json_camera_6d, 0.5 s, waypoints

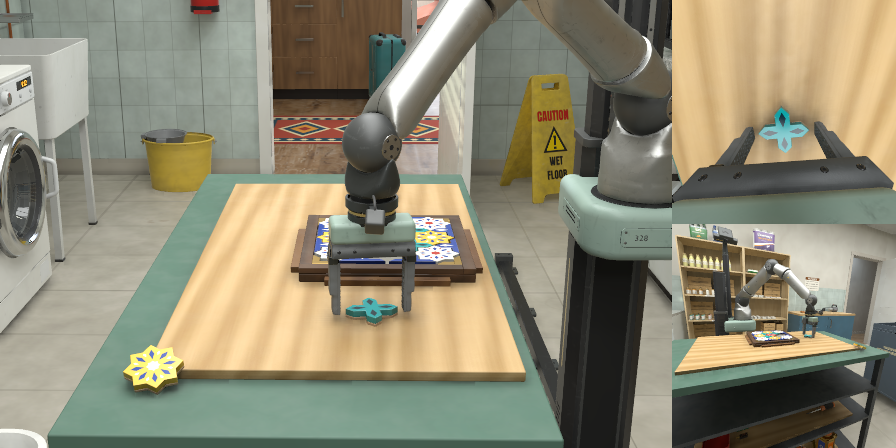R 48 107 1269, 1 95 31, -100 4 -9, 85. Camera 529, -1 -95 -31
{"arm": {"position": [0.048, 0.107, 1.269], "rotation": [0.098, 0.308, -0.946, -0.995, 0.038, -0.091], "gripper": 0.085}}

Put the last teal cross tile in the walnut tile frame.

{"arm": {"position": [0.048, 0.108, 1.269], "rotation": [0.098, 0.308, -0.946, -0.995, 0.038, -0.091], "gripper": 0.061}}
